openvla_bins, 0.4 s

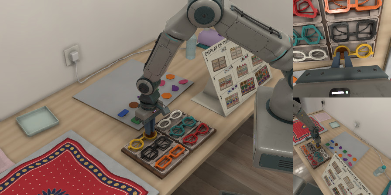R 13 128 1330, 3 81 59, -68 45 -58, 13. Base. Camera 1719, -2 -81 -59

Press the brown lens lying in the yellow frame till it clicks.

128 140 136 128 128 128 30 128 128 128
